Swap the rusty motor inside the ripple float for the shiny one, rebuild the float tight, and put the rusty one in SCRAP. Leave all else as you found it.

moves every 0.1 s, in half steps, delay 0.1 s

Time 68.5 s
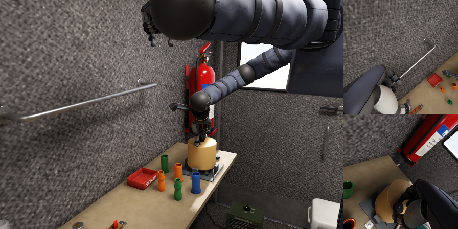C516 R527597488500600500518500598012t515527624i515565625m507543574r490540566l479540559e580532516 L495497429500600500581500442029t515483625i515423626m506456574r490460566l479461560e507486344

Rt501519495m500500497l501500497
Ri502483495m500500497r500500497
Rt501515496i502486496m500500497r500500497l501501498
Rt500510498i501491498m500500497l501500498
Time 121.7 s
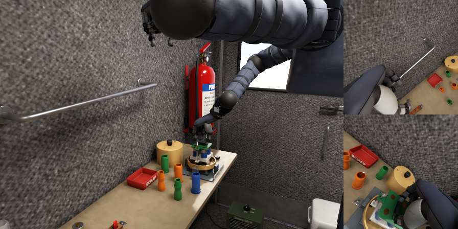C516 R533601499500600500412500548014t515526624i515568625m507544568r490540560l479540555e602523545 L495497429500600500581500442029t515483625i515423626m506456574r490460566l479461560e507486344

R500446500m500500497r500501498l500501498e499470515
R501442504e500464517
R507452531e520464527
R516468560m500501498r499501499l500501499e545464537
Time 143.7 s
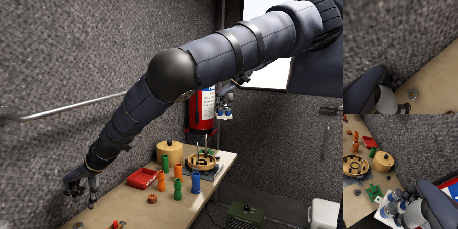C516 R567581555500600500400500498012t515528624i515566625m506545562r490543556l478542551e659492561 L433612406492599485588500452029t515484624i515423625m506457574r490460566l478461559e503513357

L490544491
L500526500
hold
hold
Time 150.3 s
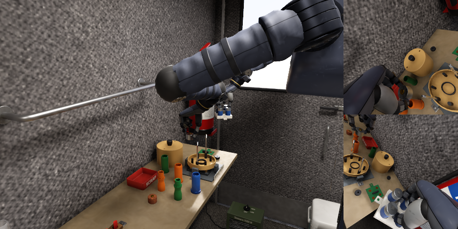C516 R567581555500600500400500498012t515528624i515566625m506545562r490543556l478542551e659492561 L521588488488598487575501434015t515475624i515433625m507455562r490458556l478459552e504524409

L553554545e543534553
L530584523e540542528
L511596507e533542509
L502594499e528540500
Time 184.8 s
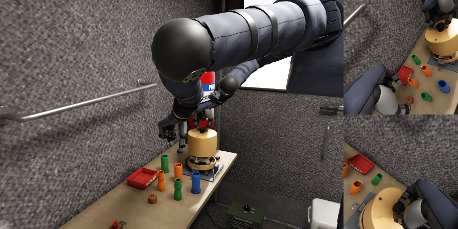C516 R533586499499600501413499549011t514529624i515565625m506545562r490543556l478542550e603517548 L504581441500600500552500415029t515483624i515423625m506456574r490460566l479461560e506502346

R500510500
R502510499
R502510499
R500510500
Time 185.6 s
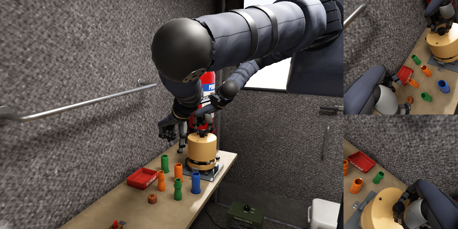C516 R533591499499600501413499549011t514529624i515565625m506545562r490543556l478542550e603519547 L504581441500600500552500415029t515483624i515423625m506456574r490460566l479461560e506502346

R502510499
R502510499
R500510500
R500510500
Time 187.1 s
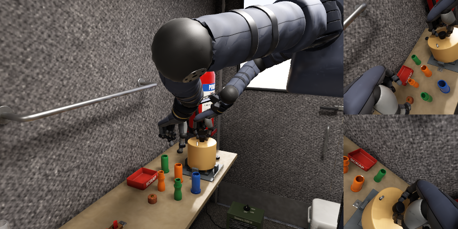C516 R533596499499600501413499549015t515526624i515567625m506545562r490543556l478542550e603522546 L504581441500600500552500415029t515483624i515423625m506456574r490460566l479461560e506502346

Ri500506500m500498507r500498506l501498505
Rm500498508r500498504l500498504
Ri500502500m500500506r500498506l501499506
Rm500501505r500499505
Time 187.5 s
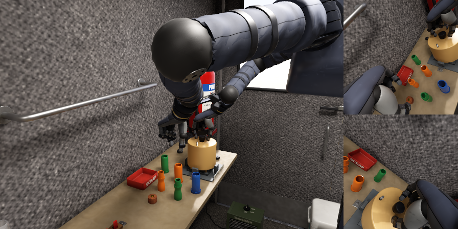C516 R533596499499600501413499549024t514519624i515574625m506543569r490541560l478540554e603522546 L504581441500600500552500415029t515483624i515423625m506456574r490460566l479461560e506502346

Rl501499504
Rl500500502
R500498500r500500501
Rr500500501
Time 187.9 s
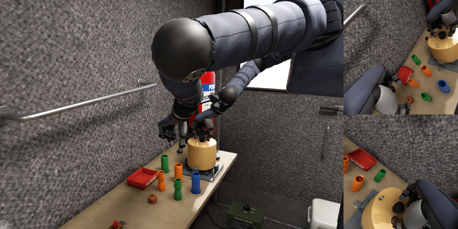C516 R533596499499600501413499549026t514518624i515575625m506544574r490540565l479539559e603522546 L504581441500600500552500415029t515483624i515423625m506456574r490460566l479461560e506502346

hold
hold
R500488500
R502476499
R502470499e496480508
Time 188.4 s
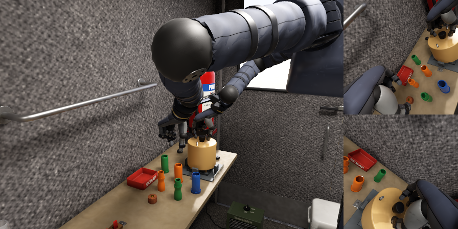C516 R533595499499600501413499549026t514518624i515575625m506544574r490540566l478539559e603521546 L504581441500600500552500415029t515483624i515423625m506456574r490460566l479461560e506502346

R498470505
R487474528500504500500
R473482555500510500500
R462496576499512498500t501505500i501495500r500500499e506480511
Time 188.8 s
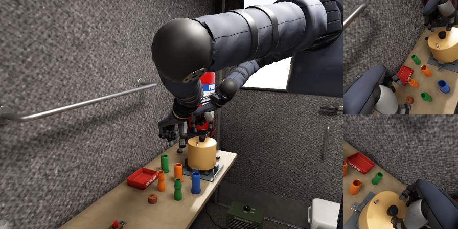C516 R532589501499600501414499550026t514518624i515575625m506544574r490540566l478539559e603517548 L504581441500600500552500415029t515483624i515423625m506456574r490460566l479461560e506502346

R455506587499514498500t501501500i500498500r499500500e503484508
R455520591500514500500t501506499i501493499m500500499r500500499e501494504
R455532587500514500500t500499500i499501500m500500501r500500501e497506497
R457544582500514500500m500500501e492512490
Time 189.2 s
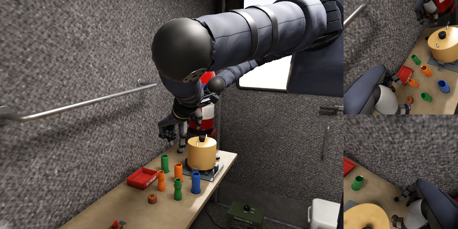C516 R523590519500600501419500559021t515521624i516572625m506544574r490540566l478539559e604514550 L504581441500600500552500415029t515483624i515423625m506456574r490460566l479461560e506502346

R462554576500512500500m500500501
R465564573500512500500t500499501
R465568566501512502500
R472574553501508502500
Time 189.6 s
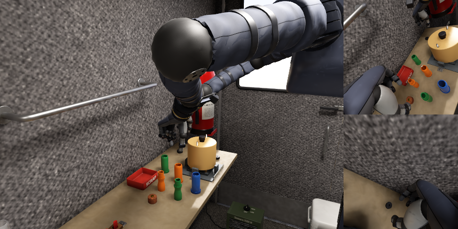C516 R514601536501600500425501566023t515520624i515573625m506544575r490540566l478539559e601519546 L504581441500600500552500415029t515483624i515423625m506456574r490460566l479461560e506502346

R481578535501504502500e475538460
R491568516
R499550503
R502526499
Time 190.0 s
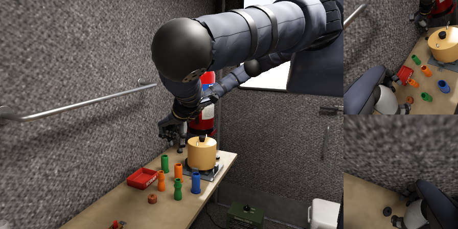C516 R509617544500600500428500569023t515520625i515573625m506544575r490540566l478539559e596527538 L504581441500600500552500415029t515483624i515423625m506456574r490460566l479461560e506502346

R502508499
hold
hold
R500518500
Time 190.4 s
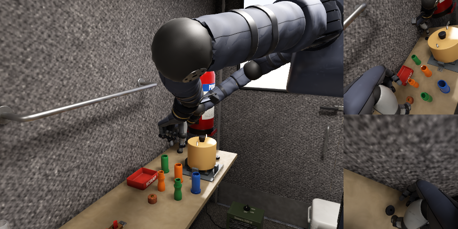C516 R510620544500600500428500569023t515520625i515573625m506544575r490540566l478539559e596529537 L504581441500600500552500415029t515483624i515423625m506456574r490460566l479461560e506502346

R498536501500502500500
R499542498
R499540498500500500500
R500530500
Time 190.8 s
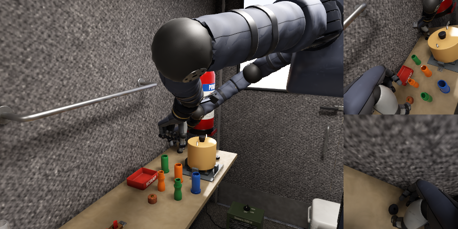C516 R510626544500600500428500570023t515520625i515573625m506544575r490540566l478539559e594533532 L504581441500600500552500415029t515483624i515423625m506456574r490460566l479461560e506502346

R500520500
R500510500
hold
hold
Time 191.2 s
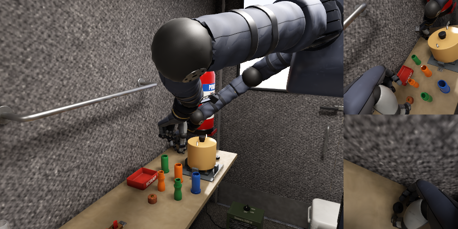C516 R510631544500600500428500569023t515520625i515573625m506544575r490540566l478539559e593536528 L504581441500600500552500415029t515483624i515423625m506456574r490460566l479461560e506502346

Rt500505500i500496500
Rt500511500i500489500
Rt500505499i500496499m500500499r500500499
Rt500502500i500498500m500500499
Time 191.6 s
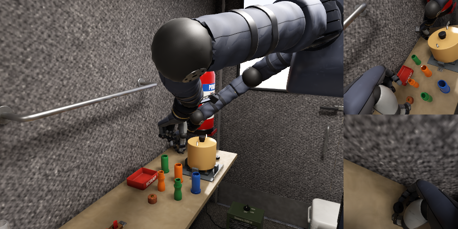C516 R510632544500600500428500570013t515527625i515567625m506543574r490540566l478539559e593536528 L504581441500600500552500415029t515483624i515423625m506456574r490460566l479461560e506502346

Rt500502500i500497500
Rt500509498i501491498m500500499r500500499l501500499
Rt501514496i502485496m500500497r500500497l501500497
Rt501516495i502485495m500500497
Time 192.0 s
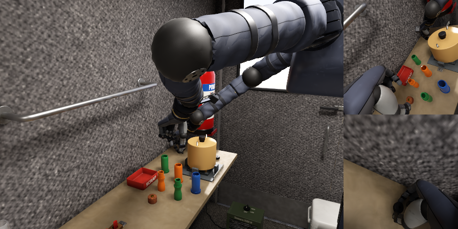C516 R510631544500600500428500570011t515528624i515565625m506543573r490540565l479539559e593536528 L504581441500600500552500415029t515483624i515423625m506456574r490460566l479461560e506502346

Rm500500497r500500497
Rm500500497r500500497l500500498
R500502500m500500497l500500498
Rm500500497r500500497l500501498
R500502500
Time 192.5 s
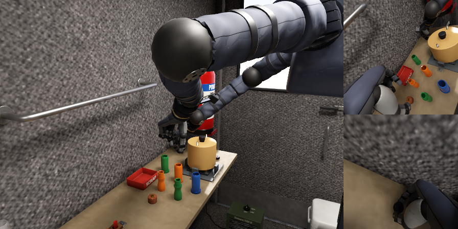C516 R509632544500600500428500570010t515529624i515565625m507544569r490540561l479540555e593536528 L504581441500600500552500415029t515483624i515423625m506456574r490460566l479461560e506502346

Rt502514496m500500497r500501497l500501498
hold
Rm500500497r500501498l500501498
hold
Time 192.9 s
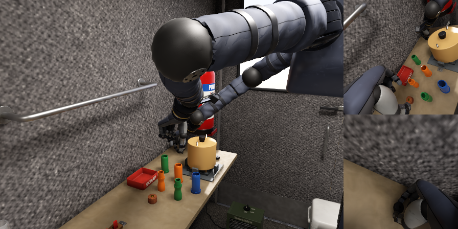C516 R509632544500600500428500570010t515529624i515565625m507544565r490541558l478541553e592536528 L504581441500600500552500415029t515483624i515423625m506456574r490460566l479461560e506502346

R500498500
R500490500i502486496m500501499r499501499l500500499
R501476502
R501460502e508472533
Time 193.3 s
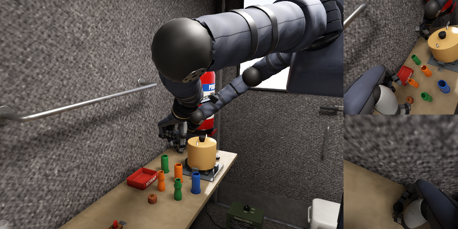C516 R509630544500600500428500569010t515529624i515565625m507544563r490542557l478542551e593535529 L504581441500600500552500415029t515483624i515423625m506456574r490460566l479461560e506502346

R502446499r500502499e511464541
R502426495e515454548
R503412490499498498500
R506416483499488498500
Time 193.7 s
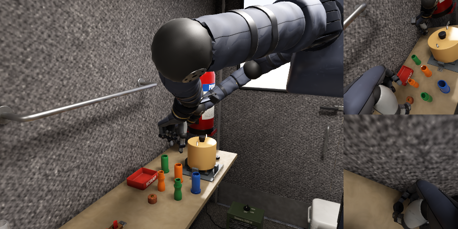C516 R510617544500600500428500569011t515529624i515565625m507545563r490543556l478542551e596528537 L504581441500600500552500415029t515483624i515423625m506456574r490460566l479461560e506502346

R509432471500478500500
R512446464500468500500
R513454459500464500500
R513458455497462499500e516462526
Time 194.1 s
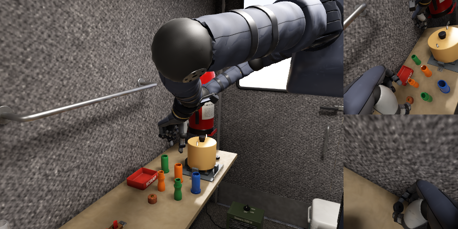C516 R512603537500600501417500555011t515529624i515565625m507545563r490543556l478542551e601519546 L504581441500600500552500415029t515483624i515423625m506456574r490460566l479461560e506502346

R514458452497462499500e515464522
R516460451500462500500e513466519
R516462450500462500500e510466516
R516468450498462501500e505466513
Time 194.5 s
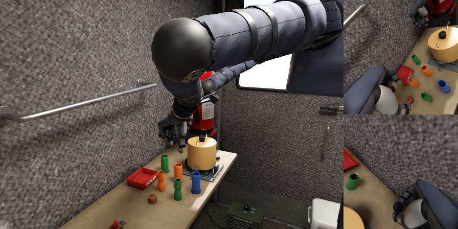C516 R515594527500600501404500529011t515529624i515565625m507545563r490543556l478542551e604512551 L504581441500600500552500415029t515483624i515423625m506456574r490460566l479461560e506502346

R516472450498464501500e506474511
R516476451499464498500e500476506
R514478452499462498500e495472504
R515484454500462500500e492470503
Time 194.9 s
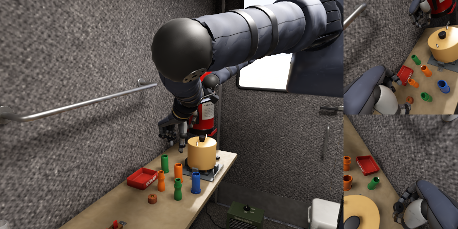C516 R518588516500600500400500502011t515529624i515565625m507545563r490543556l478542551e605506553 L504581441500600500552500415029t515483624i515423625m506456574r490460566l479461560e506502346

R514486452500462500500
R514486452500462500500
R516486451498464501500
R516488451497464499500
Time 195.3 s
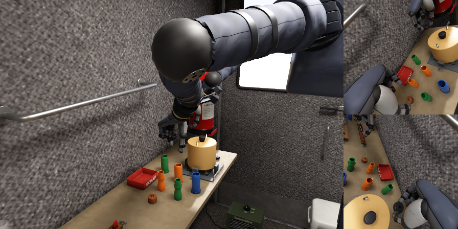C516 R522585506500600501404500474011t515529624i515565625m507545563r490543556l478542551e603500553 L504581441500600500552500415029t515483624i515423625m506456574r490460566l479461560e506502346

R514488452499462498500
R514486452500462500500
R514488452500464500500e474464486
R515494454500464500500e476480486
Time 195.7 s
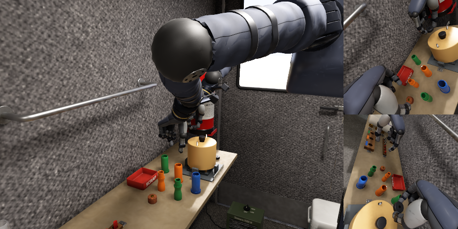C516 R525582495500600500415500448011t515529624i515565625m507545563r490543556l478542551e598492551 L504581441500600500552500415029t515483624i515423625m506456574r490460566l479461560e506502346

R513504461500468500500e486506490
R508522476500480500500e497530497
R505538490
R501528497
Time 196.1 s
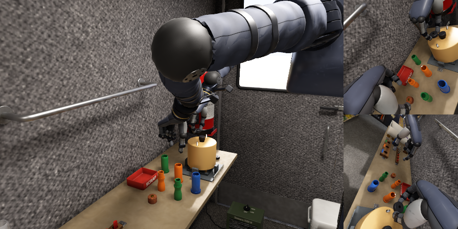C516 R527585488500600500426500433011t515529624i515565625m507545563r490543556l478542551e595492549 L504581441500600500552500415029t515483624i515423625m506456574r490460566l479461560e506502346

hold
R500500500
hold
hold
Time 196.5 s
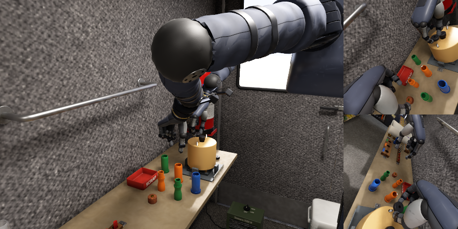C516 R527587488500600500426500433011t515529624i515565625m507545563r490543556l478542551e594495548 L504581441500600500552500415029t515483624i515423625m506456574r490460566l479461560e506502346

R501504502
R501508502
R500510500
R500510500t500514496
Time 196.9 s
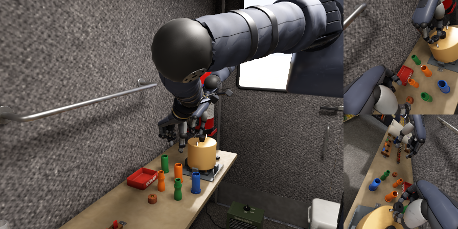C516 R527588488500600500426500433011t515529624i515565625m507545563r490543556l478542551e594496548 L504581441500600500552500415029t515483624i515423625m506456574r490460566l479461560e506502346

R500512500
R500510500
R500510500
R501510502
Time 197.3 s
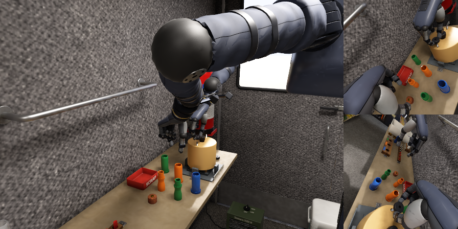C516 R527591488500600500426500433011t514529624i515565625m507545563r490543556l478542551e594498548 L504581441500600500552500415029t515483624i515423625m506456574r490460566l479461560e506502346

R501510502
R500510500
R500510500
R500512500
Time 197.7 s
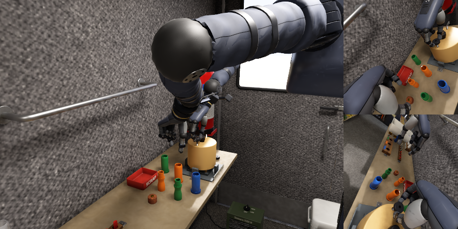C516 R527593488500600500426500433011t514529624i515565625m507545563r490543556l478542551e594499548 L504581441500600500552500415029t515483624i515423625m506456574r490460566l479461560e506502346

R500512500
R502512499
R500510500
R500508500
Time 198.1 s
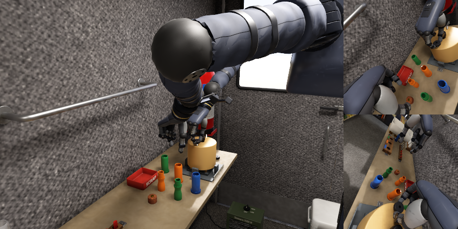C516 R527596488500600500426500433011t514529624i515565625m507545563r490543556l478542551e594501547 L504581441500600500552500415029t515483624i515423625m506456574r490460566l479461560e506502346

hold
hold
hold
R502502499499516498500t502514496e520526508
R501502497499534498500
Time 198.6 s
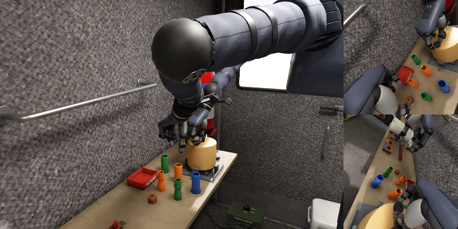C516 R527596488500600500426500433011t514529624i515565625m507545563r490543556l478542551e593502547 L504581441500600500552500415029t515483624i515423625m506456574r490460566l479461560e506502346

R502500499500542500500e553576510
R503500501501542502500
R501500502501542502500
R500502500500560500500
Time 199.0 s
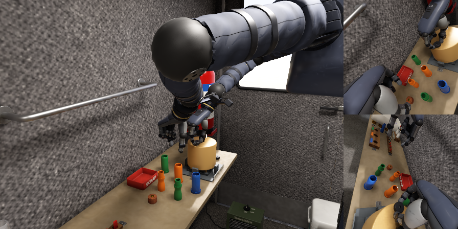C516 R527596488500600500411500455010t513529624i515565625m507545563r490543556l478542551e603515549 L504581441500600500552500415029t515483624i515423625m506456574r490460566l479461560e506502346

R500502500500588500500e521582469
R501500502500606500500t504514496
R501500502502612499500
R500500500502614499500e466568423
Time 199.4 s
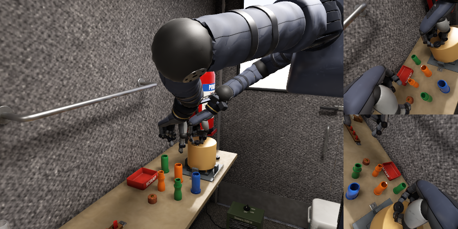C516 R527597488500600499401500513011t515529624i515565625m507545563r490543556l478542551e607531543 L504581441500600500552500415029t515483624i515423625m506456574r490460566l479461560e506502346

R500500500502612499500
R500500500502612499500e453548406
R500500500502612499500
R502500499502598499500
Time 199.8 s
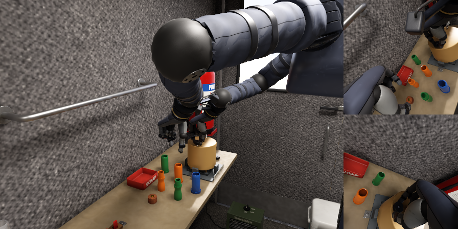C516 R527597488500600499444501583011t516529624i515565625m507545563r490543556l478542551e599545525 L504581441500600500552500415029t515483624i515423625m506456574r490460566l479461560e506502346

R502500499502576499500t500515496e462506442
R501500497499560498500e439458486
R500500500499554498500t500513496i502488496e430430506
R501500502500540500500t501506499i501494499e453446505
